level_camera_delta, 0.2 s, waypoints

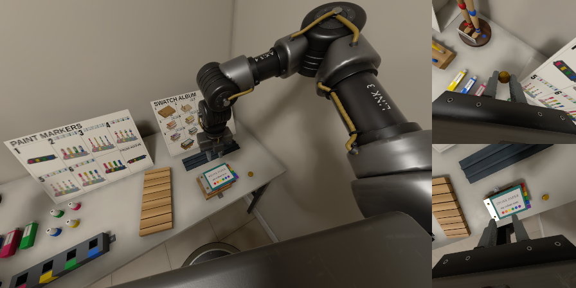R -5 444 329, 0 100 1, 94 0 33, 34. L -756 448 173, -44 82 38, 65 0 76, 24. Base. Head -12 49. Camera 1450, 0 75 66, 100 0 0

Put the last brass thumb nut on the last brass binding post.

R499500501500500500500 L499501501500500500494 B446501473
